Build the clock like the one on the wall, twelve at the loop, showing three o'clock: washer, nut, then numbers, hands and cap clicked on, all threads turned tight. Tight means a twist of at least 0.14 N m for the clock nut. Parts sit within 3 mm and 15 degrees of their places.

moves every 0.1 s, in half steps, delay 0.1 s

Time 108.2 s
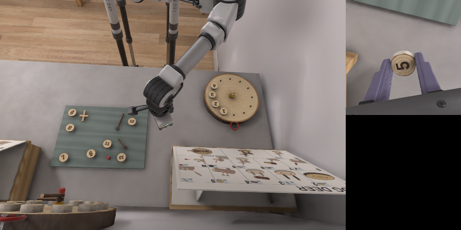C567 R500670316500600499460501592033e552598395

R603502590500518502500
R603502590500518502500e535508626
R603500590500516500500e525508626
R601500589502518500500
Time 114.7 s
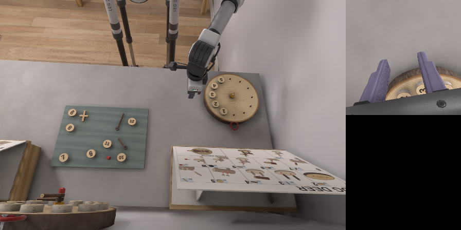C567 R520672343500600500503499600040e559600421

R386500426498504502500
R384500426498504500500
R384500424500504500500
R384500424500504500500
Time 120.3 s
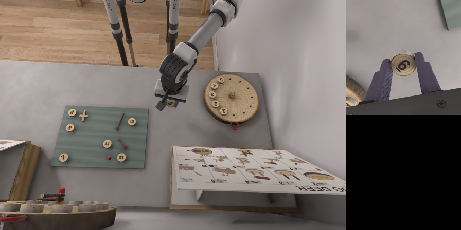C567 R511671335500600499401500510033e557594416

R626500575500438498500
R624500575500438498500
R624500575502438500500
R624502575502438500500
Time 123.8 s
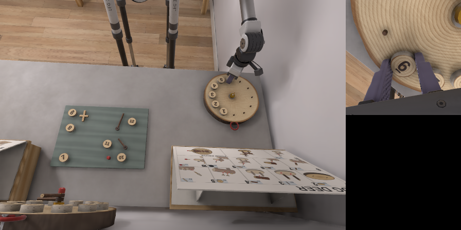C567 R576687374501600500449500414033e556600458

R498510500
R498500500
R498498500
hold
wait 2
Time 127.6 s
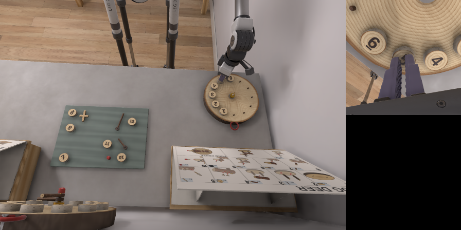C567 R564684372500600500449500414008e555596458

R500528500
R498530500
hold
hold
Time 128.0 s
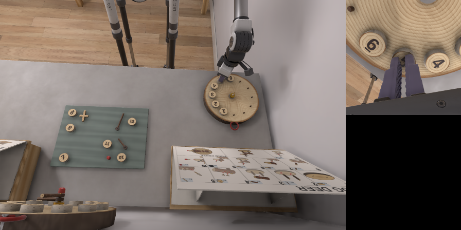C567 R565684372501600499449500414008e555596457

R500512502
R500496500
R498494500
R498494500
hold
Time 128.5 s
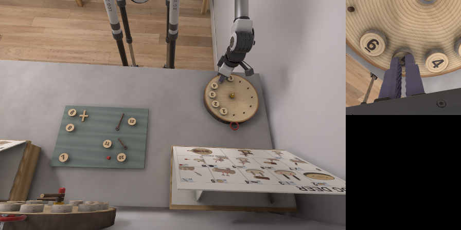C567 R564684371500600500449500414007e555596458

hold
hold
R498484500500504500533
R492468496500510500500
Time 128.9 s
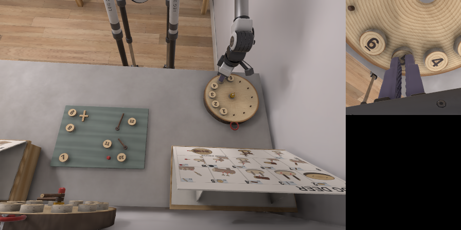C567 R564683372500600500448500415007e555595458

R471452484500520500500
R444448469500526500500
R413460449500532500500
R391480436500532500500e514492433
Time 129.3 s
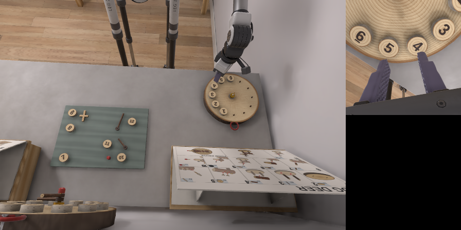C567 R554673366500600500435500424041e554590454

R378496430502534500500e518500415
R376500429500532500500
R375500431500532500500
R377500432500532500500
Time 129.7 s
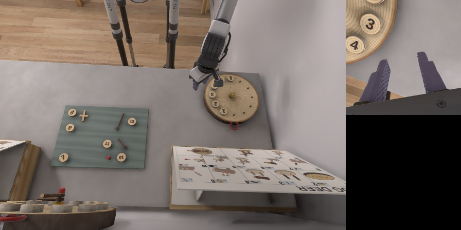C567 R529672352500600500419500441041e557590435

R378500430500534500500
R378500430500534502500
R376500429500532502500
R378500430500532502500
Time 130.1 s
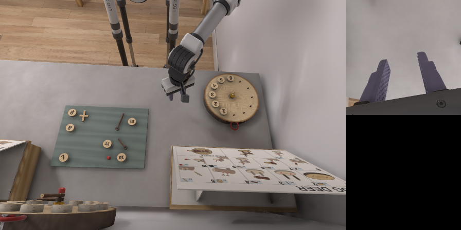C567 R505672338500600500408500461041e555590410

R376500429500532500500
R378500428498534500500
R378500428498534500500
R378500430498532502500
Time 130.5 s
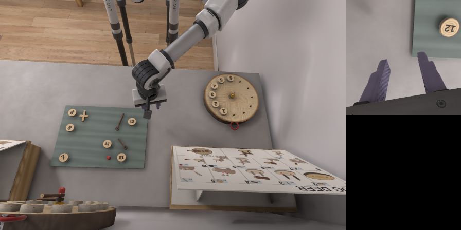C567 R480672324501600500401501483041e544592384

R376500429500532502500
R376500429500532502500
R378500428500534500500
R378500428498534500500
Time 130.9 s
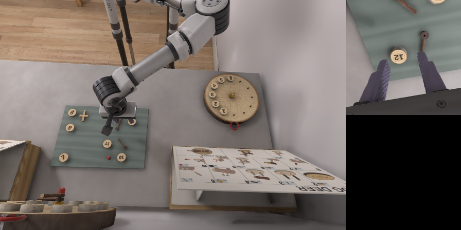C567 R455672310500600501400500505041e526596363

R376500427498534502500
R376500427498532502500
R378500428498532502500
R378504428498532500500
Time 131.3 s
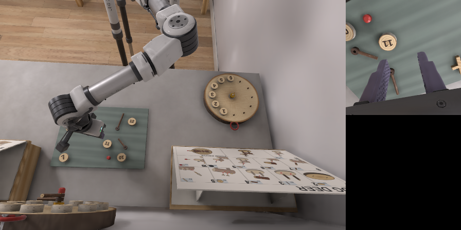C567 R429673296500600501404500528041e503601348

R378514428498532500500
R383528432498532500500
R409544445498530502500
R438554461498528502500
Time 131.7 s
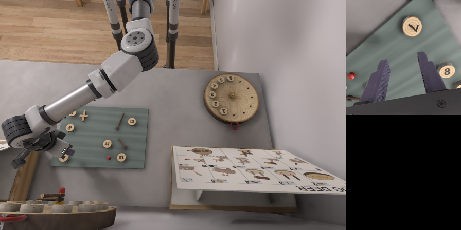C567 R406677283500600501412500548041e475609341

R471548478
R491532489498506500500
hold
R502504498
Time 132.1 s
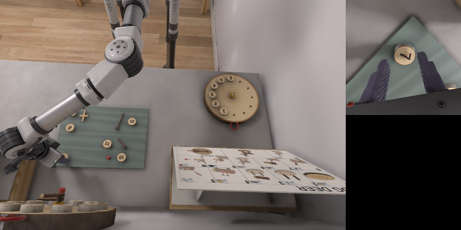C567 R403685281500600500416500555040e469614341

hold
hold
hold
R500512504
R498526506
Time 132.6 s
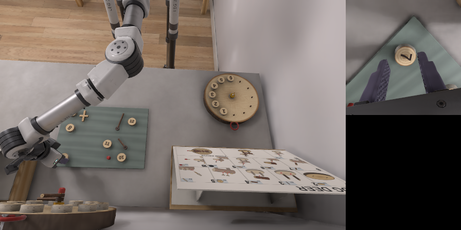C567 R403685281500600500416500555040e470614341

R498538506
R500536502
R500524500
hold
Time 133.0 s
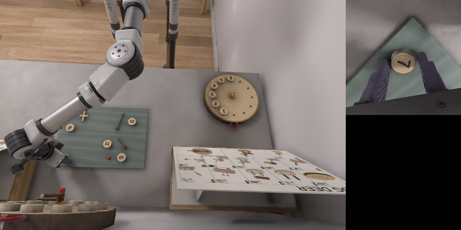C567 R403692281500600500416500554040e469617341

R500500500
R500500500500500500481
hold
R500500500
hold
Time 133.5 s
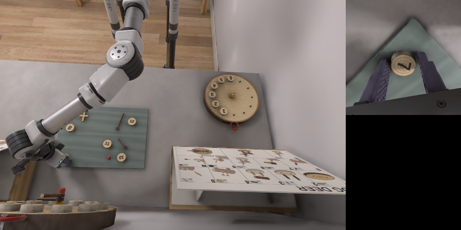C567 R402692281500600500416500554033e469617341

hold
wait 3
R500484500
R502466500500498500500
R510436505500484500500
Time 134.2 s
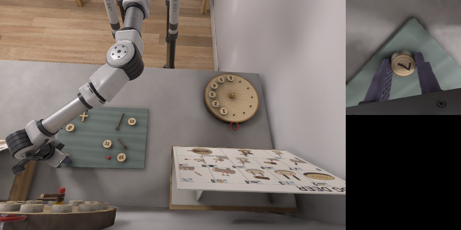C567 R402690281500600500416500554033e470615341

R525420513500466500500
R559414529500456500500
R590428545502454500500
R615454554502454500500
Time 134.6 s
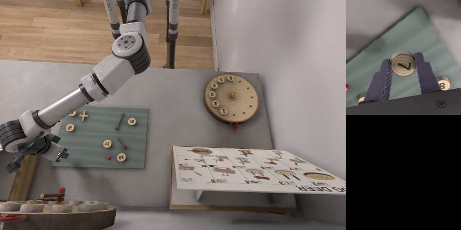C567 R410675285500600499406500534033e484605343

R623478561502454498500
R627494563502454498500e632476549
R627500565502454498500
R627502563502452500500
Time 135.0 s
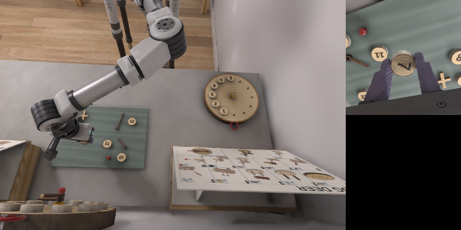C567 R434670297500600499400500503033e510599352

R627502563502452500500
R627500563502454500500
R627500565502454498500
R627500563502454500500
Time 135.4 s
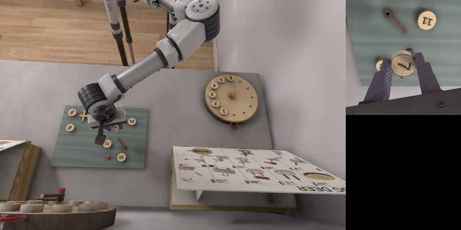C567 R459670309500600500404500471033e531594368

R625502563500454500500
R625502563500454500500
R625500563502454498500
R625500561502454498500e556490611
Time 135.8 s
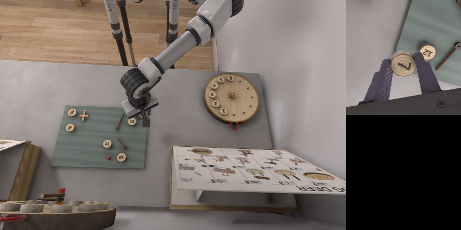C567 R485671321500600499418499442033e546589390

R625500561502454500500
R625500561500454500500
R625500563500454500500e530494616
R625500561500454498500e530522614
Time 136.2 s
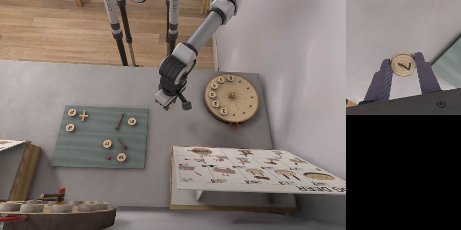C567 R510670333499600500441499419033e555588413

R625500561502454500500e524528609
R625502561502454500500e513516603
R625500561500454498500e501500594
R623500561500454498500
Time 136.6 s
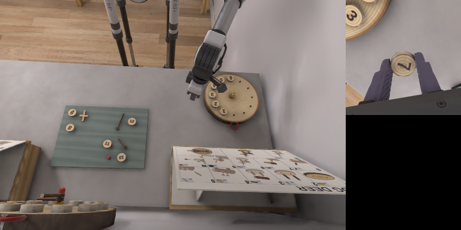C567 R535671346499600500469500405033e558592434

R625500561500454498500
R625500561500454500500
R625500561500454500500
R625500561500454500500
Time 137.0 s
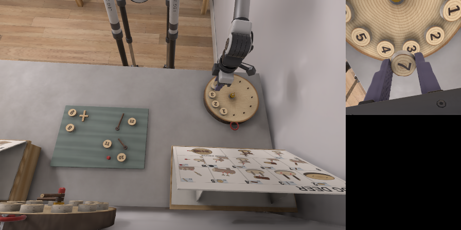C567 R561671358500600500501500400033e556592449

R621502558502456498500
R604504549502460498500
R578506536500466498500
R547506522500480500500
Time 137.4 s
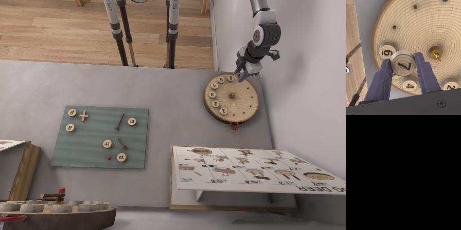C567 R583671369500600500530500405033e556593454

R523506511500492500500
R508504502
hold
hold
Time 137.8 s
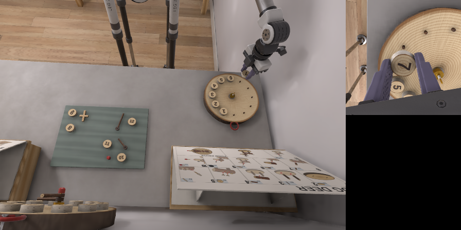C567 R588672371500600500536500407033e556594454

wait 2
R498530500
R498558502
R498566502
R500550500
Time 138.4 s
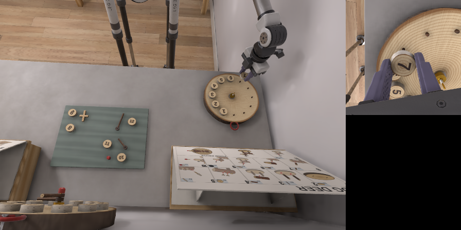C567 R588679371500600500536500407033e557598454

R500532500
R500522500
hold
hold
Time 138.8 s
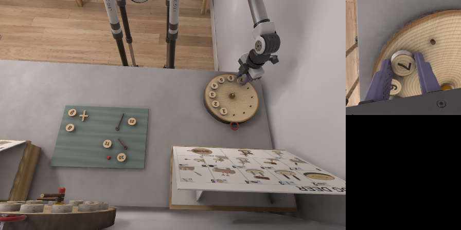C567 R588686371500600500536500407033e557601453

hold
R500512500e502514502
R500526500
R500526500
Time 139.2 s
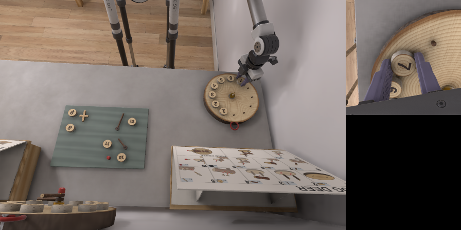C567 R587687371500600500536500407033e558602453

R500524500
R500524500
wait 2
R500510500
R500500500
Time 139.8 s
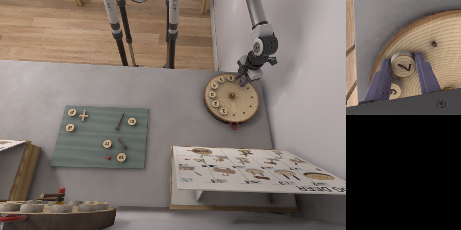C567 R588687371500600500536500407033e558602453

R500498500
hold
hold
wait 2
R500498500500500500510
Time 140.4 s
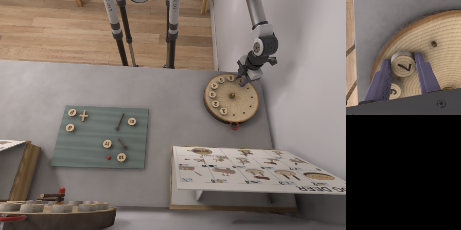C567 R588687371500600500536500407033e558602454

R500498500500500500508
hold
hold
hold
hold
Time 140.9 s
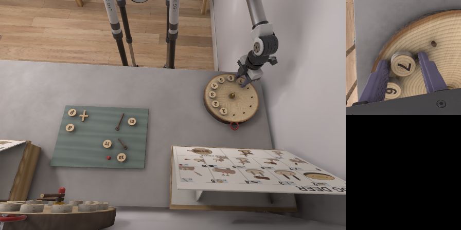C567 R588687371500600500536499407041e558602454

hold
hold
R500484500
R498466500500502500500
R482442495500512500500
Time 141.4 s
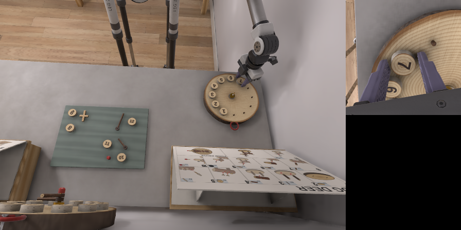C567 R587684371500600500535500406041e557600454

R457430486500522500500
R419442474502530500500
R388466464502532500500
R370488459502532502500
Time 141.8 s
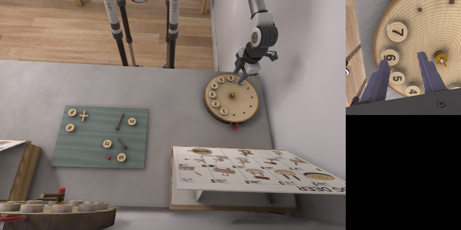C567 R573673367501600500518500402041e556593453

R364498457500530502500
R364500455500530502500e508496458
R364500455500530500500
R366500455500530500500
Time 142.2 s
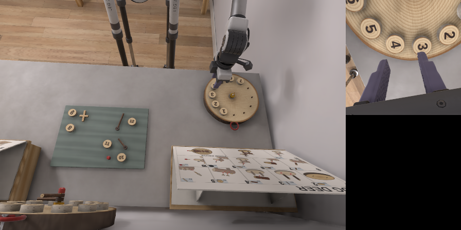C567 R550672359500600500500500400041e556591448

R366500457500530500500
R366500457500532502500
R366500457500532502500
R368500455500530502500
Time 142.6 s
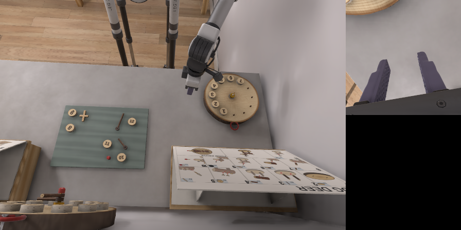C567 R519672349500600500476500403041e557589428

R368500455500530500500
R368500455500530500500e478508379
R366500455500532500500
R366500455500532502500
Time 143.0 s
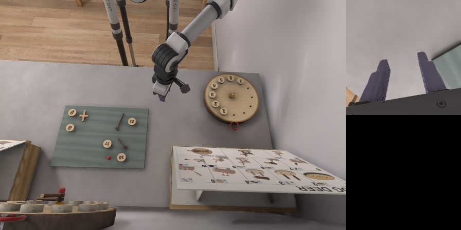C567 R492673340501600500456501410041e553590403

R366500455500530502500
R366500455500530502500
R366500455498530500500
R366500455498532500500
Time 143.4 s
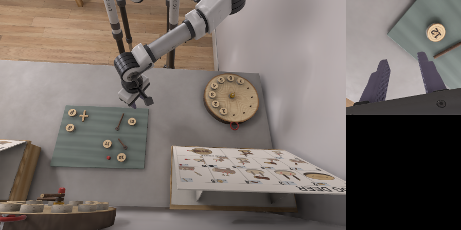C567 R465672331500600500438500422041e540591378

R366500455500532500500
R366500455500530502500
R366500455500530502500e396526412
R366502455498530502500
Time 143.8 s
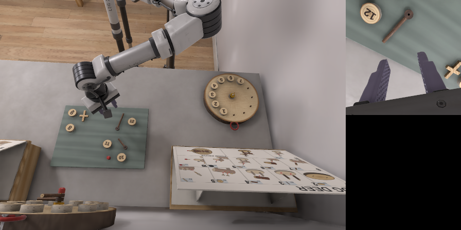C567 R438673322500600501422501437041e520595358

R366504455498532502500
R368514455498532502500
R374526457500530500500
R400544465500528500500
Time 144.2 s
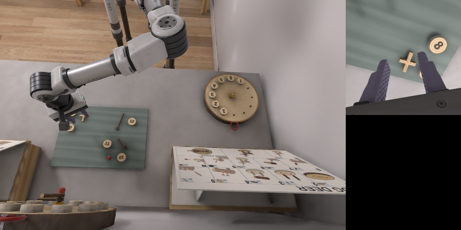C567 R412675314500600501411500455041e495601346

R431554474498524502500
R469546486498516502500
R490530495
R500514498
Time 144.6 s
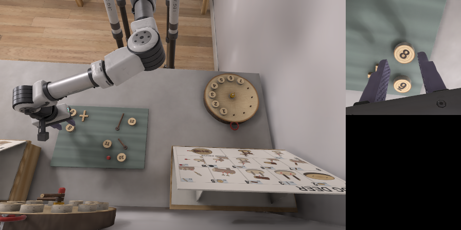C567 R402684311500600500406500466041e486607343

hold
hold
hold
R500512502
R498526504
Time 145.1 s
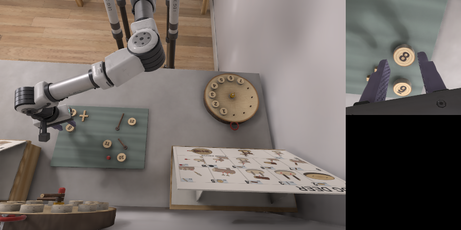C567 R402685311500600500406500466041e486607343

R498536504
R498536500
R500522500
R500510500
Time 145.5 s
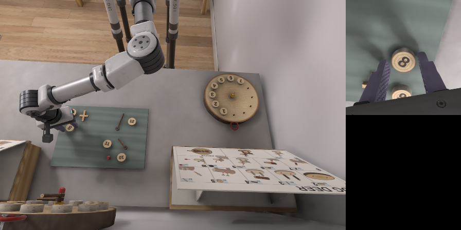C567 R402691311500600500406500466041e485611342

hold
R500500500500500500481
hold
hold
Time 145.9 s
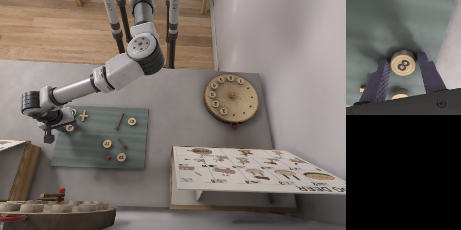C567 R402692312500600500406500466033e485611342

hold
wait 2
R500484500
R502466500
R512436503500496500500
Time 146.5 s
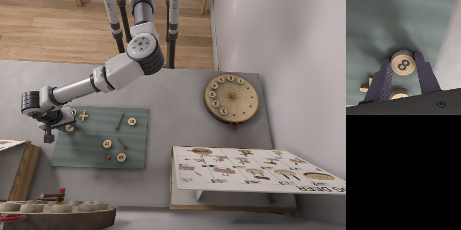C567 R402690312500600500406500466033e485609342

R530416508500492500500
R567412518500490500500
R603428527500490500500
R628456535502490500500
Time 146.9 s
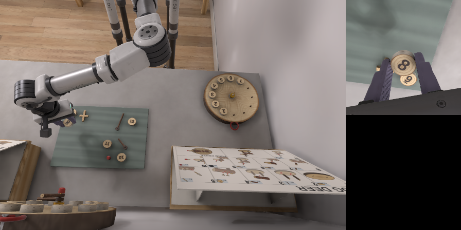C567 R411674314500600499408499461033e498599347

R638480537502490498500e625480559
R642496539502490498500
R642500539502490500500
R642500539500490500500
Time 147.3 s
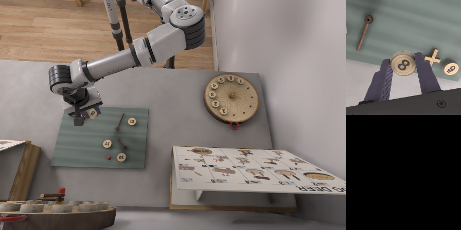C567 R438670321500600500411500455033e523595360

R642502539500490500500
R640502539502488498500
R640502537502488500500
R640500537502490500500
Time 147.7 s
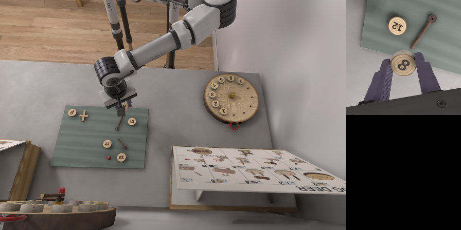C567 R466670328500600500414500448033e543593381

R640500537500490500500
R640500537500490498500e558504623
R638500537500490498500
R640500537500490500500
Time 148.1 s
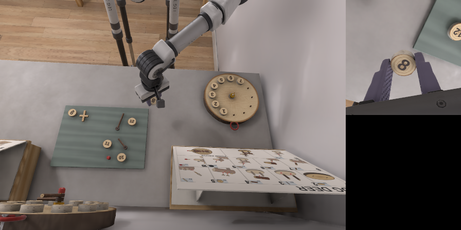C567 R495670336500600500418500442033e555594406

R640500537500490500500
R640500537500490500500
R638500537500490500500
R640500535500490500500
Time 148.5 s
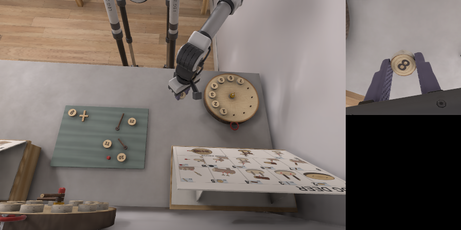C567 R523670343499600500422499437033e559594428

R640502535500490498500
R640502535500490498500
R640500537500490500500
R640500537500490500500
